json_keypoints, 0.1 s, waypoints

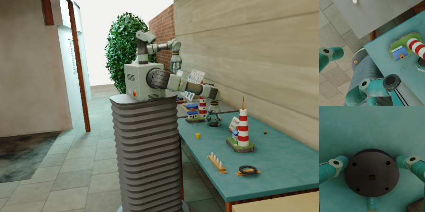R 570 11 16, 0 0 -100, -6 100 0, 81, tips 0 -48 147, 42 24 146, -43 25 147. L 474 402 386, -1 0 -100, 96 -28 -1, 77, tips 0 -27 107, 49 -28 147, -49 -28 146. Base. Camera -572 -1572 643, 39 89 -23, 91 -41 -7
{"right": {"points": [570.3, 11.0, 136.3, 572.9, -39.1, 16.2, 567.1, 61.7, 16.4], "thumb": [0.0, -47.7, 146.9], "index": [41.5, 24.2, 146.5], "middle": [-43.0, 24.9, 146.7]}, "left": {"points": [474.7, 402.2, 506.1, 520.3, 388.4, 385.8, 427.5, 415.7, 386.4], "thumb": [0.0, -26.6, 106.7], "index": [48.7, -27.5, 146.7], "middle": [-48.9, -28.2, 146.4]}, "base": [0.0, 0.0, 0.000]}

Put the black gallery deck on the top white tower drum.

{"right": {"points": [570.4, 11.5, 160.2, 572.3, -30.0, 40.1, 568.0, 53.3, 40.2], "thumb": [0.0, -37.0, 144.8], "index": [24.3, 14.4, 143.4], "middle": [-25.8, 14.5, 143.5]}, "left": {"points": [474.7, 401.9, 506.1, 520.3, 388.2, 385.9, 427.6, 415.5, 386.4], "thumb": [0.0, -26.1, 104.4], "index": [48.6, -27.5, 146.6], "middle": [-48.8, -28.2, 146.3]}, "base": [-0.2, -0.2, 0.000]}
